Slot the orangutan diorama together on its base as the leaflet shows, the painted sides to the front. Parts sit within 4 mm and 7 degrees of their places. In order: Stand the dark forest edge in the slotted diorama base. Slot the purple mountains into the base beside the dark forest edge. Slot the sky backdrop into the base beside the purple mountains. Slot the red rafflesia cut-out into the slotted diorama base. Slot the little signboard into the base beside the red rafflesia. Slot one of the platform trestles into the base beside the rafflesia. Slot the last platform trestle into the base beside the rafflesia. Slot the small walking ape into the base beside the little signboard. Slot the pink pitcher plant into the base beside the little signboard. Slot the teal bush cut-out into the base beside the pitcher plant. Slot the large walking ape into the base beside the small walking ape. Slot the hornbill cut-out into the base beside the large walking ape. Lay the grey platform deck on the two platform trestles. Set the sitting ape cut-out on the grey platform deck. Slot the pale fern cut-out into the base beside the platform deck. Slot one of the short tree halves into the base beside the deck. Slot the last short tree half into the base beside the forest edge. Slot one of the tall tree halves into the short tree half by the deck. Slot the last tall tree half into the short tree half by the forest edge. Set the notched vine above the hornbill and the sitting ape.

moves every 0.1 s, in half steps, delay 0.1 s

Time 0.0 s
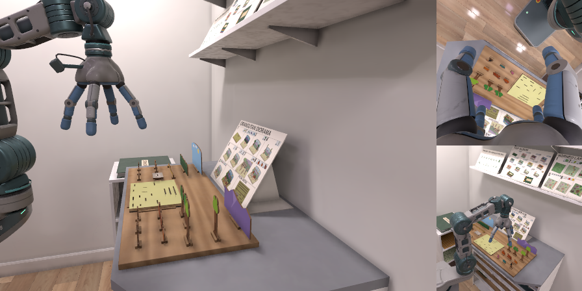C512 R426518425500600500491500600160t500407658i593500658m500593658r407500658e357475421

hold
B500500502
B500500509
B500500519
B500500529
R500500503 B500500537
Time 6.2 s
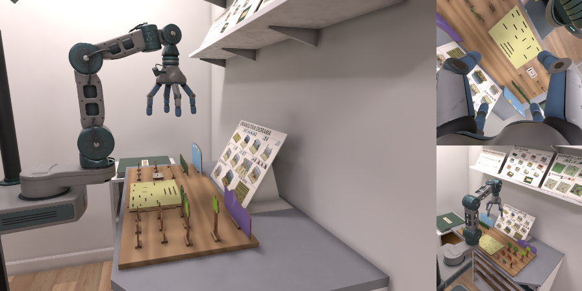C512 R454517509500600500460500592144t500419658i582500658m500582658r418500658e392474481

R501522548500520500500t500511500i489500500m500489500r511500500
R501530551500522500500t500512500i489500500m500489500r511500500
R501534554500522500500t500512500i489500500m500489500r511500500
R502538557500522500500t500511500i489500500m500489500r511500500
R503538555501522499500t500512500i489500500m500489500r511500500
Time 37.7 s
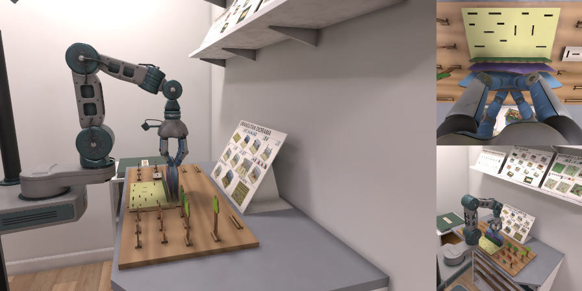C512 R456563499500600499548501588011t500486657i514500657m500516656r484500657e390475481

Rt500493500m500506501
Rt500497500i503500500m500501501r498500500
Rt500500501
Rt500501500m500498500r501500500
Rt500501500
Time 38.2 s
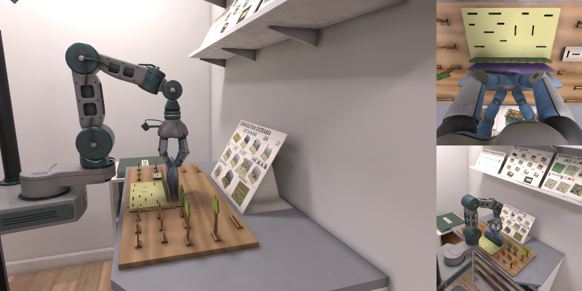C512 R456563499500600498548501588022t500480658i520500657m500521658r480500658e390475481

hold
hold
hold
hold
hold
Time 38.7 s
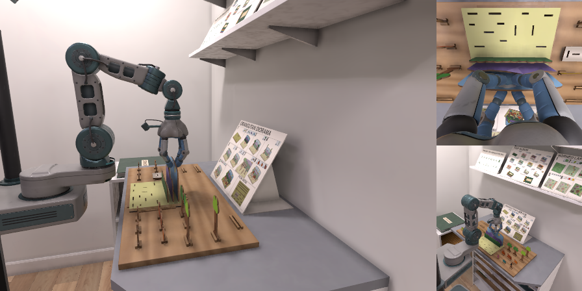C512 R456563499500600498548501588021t500480657i520500657m500520657r480500658e390475481

hold
hold
hold
hold
hold
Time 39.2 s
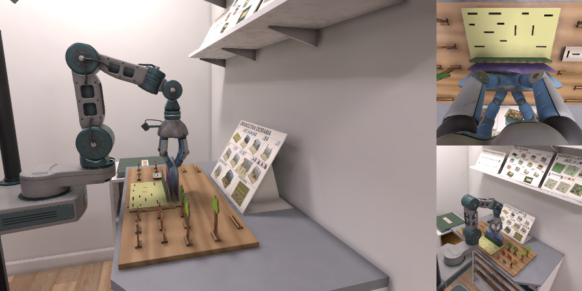C512 R456563499500600498548501588021t500480657i520500657m500520657r480500658e390475481

hold
R500486500t500496500i504500500m500503500r496500500
R499470501
R493458507500504500500m500503500
R485458516500512500500
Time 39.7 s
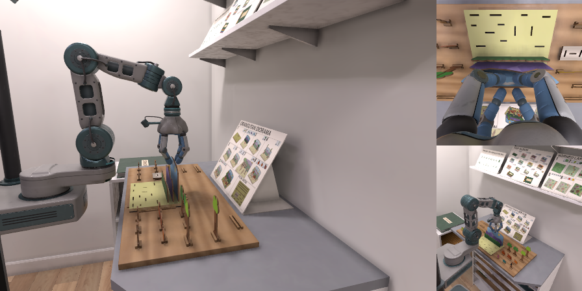C512 R456559499500600499548501588026t500477657i523500657m500522657r478500658e389475481

R475470529500522500500
R467484541500530500500
R460496548500536500500
R457504548500538500500
R457508548500538500500
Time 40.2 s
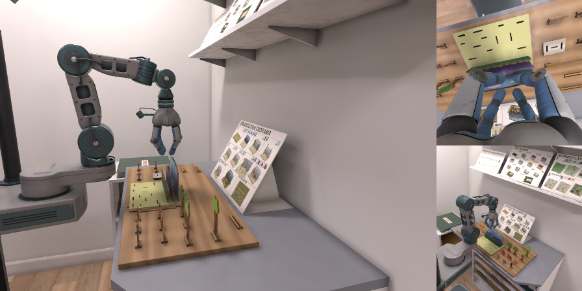C512 R448554508500600498568501573028t500476657i524500657m500523657r477500658e382475483

R459510549501538501500
R459512549501538501500
R459512549500538500500
R457514548500536500500
R459516549501536499500
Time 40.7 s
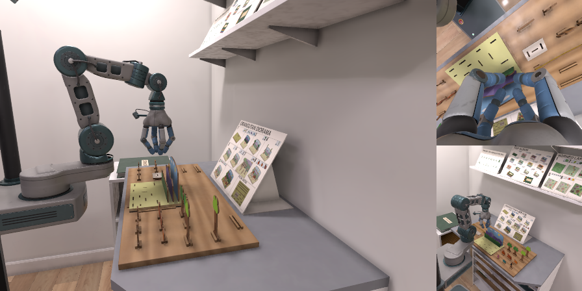C512 R437557521500600498589501545028t500476657i524500657m500523657r477500658e375476488

R459520549503538500500
R457520548501538501500
R457520548500538500500
R459522549500538500500
R459524549501538499500
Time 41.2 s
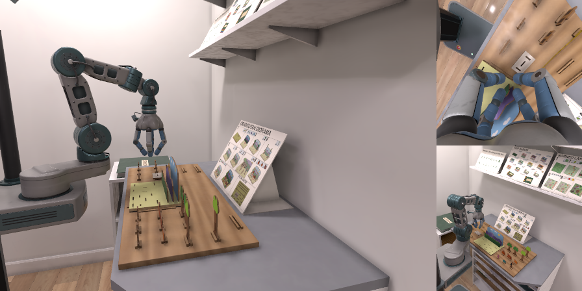C512 R425562534500600499599500512028t500476657i524500657m500523657r477500658e370476493

R457526548503538500500
R457526548503536500500
R459528549501536501500
R459532549500538500500
R460536548500538500500
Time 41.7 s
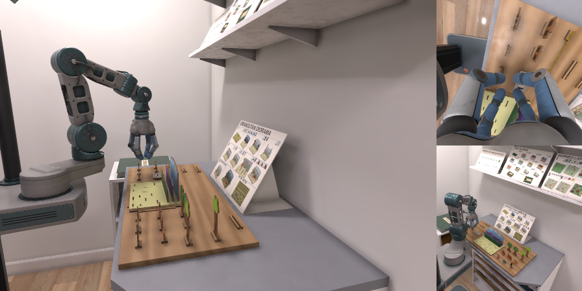C512 R414569547500600500598500478028t500476657i524500657m500523657r477500658e368475500

R462540544501536499500
R466544539503530500500
R475540529503522500500
R485532516500512500500
R495518506
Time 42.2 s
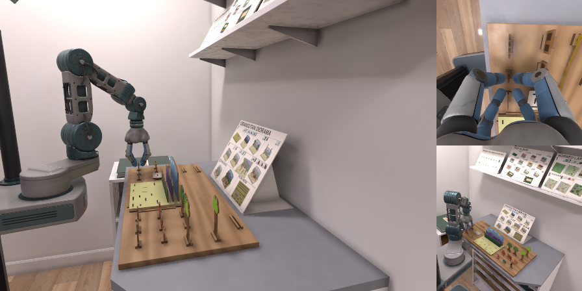C512 R406580557500600500588500453028t500476657i524500657m500523657r477500658e368474510

hold
hold
hold
hold
R500510500
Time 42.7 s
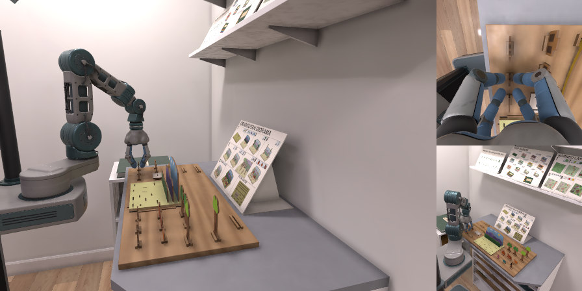C512 R405581557500600500588500452028t500476657i524500657m500523657r477500658e369475511

R500520500
R500526500
R500524500
hold
R501504499
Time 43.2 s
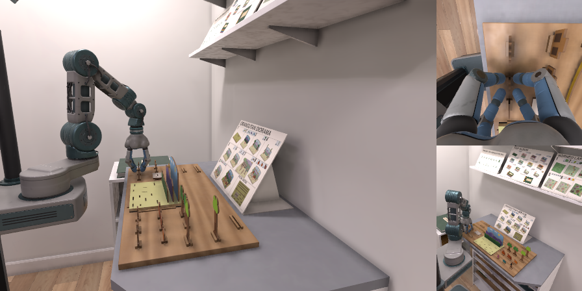C512 R405587557500600500588500453028t500476657i524500657m500523657r477500658e371475514

hold
Rt500505500i496500500m500495500r505500500
hold
Rt500505500i496500500m500495500r505500500
Rt500505500i496500500m500495500r505500500
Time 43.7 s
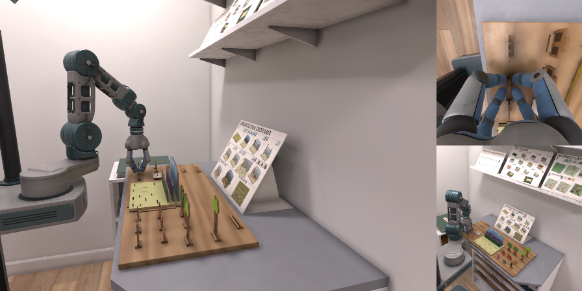C512 R405587557500600500588500453020t500480658i521500657m500520658r480500658e371475514

Rt500505500i496500500m500495500r505500500
Rt500505500i496500500m500495500r505500500
Rt500505500i496500500m500495500r505500500
Rt500505500i496500500m500499500r503500500
Rt500500499i495500500r500500499
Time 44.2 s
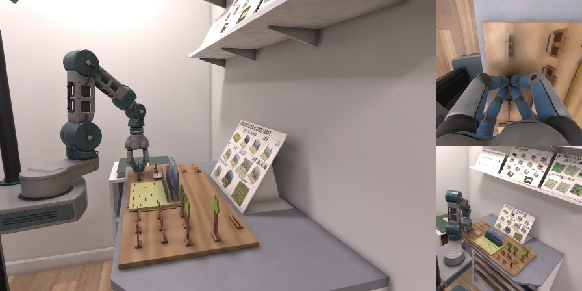C512 R405587557500600500588500453009t500487658i516500657m500515658r486500658e371475514

Rt500504497i494500497m500492496r508500496
Rt500509495i488500493m500484492r514500492
R500500500t500513493i483500489m500479488r520500489
Rm500481490r518500490
Ri485500491
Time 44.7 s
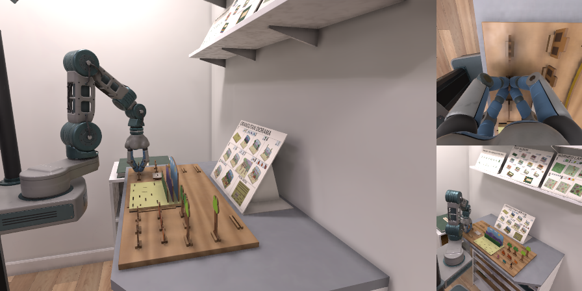C512 R405587557500600500588500453005t500488657i513500656m500512657r488500657e371475514

Ri486500492m500482490
hold
hold
R500486500
R501470496
R505454477
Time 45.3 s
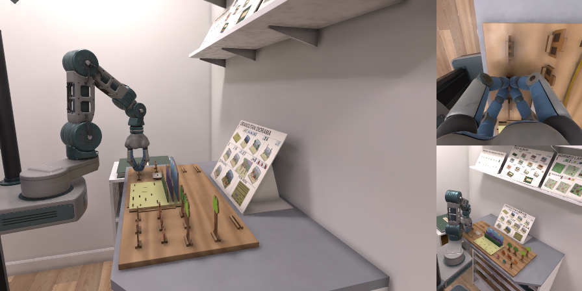C512 R405586557500600500588500453005t500489657i513500656m500512657r488500657e371475514

R510448452
R516454425
R521464407
R521478405
R523486406e449514484
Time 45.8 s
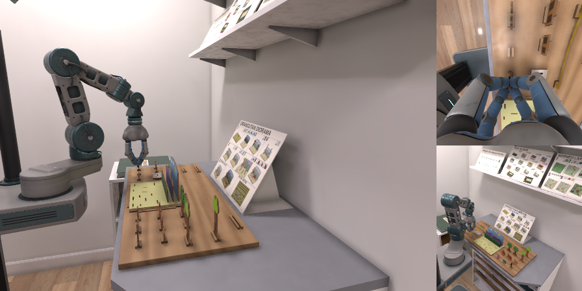C512 R409574543500600500588500453005t500489657i513500656m500512657r488500657e362476499

R521492407e441508530
R520496406e452502551
R521502402e475496553
R524510396e500494550
R520520400e524490542
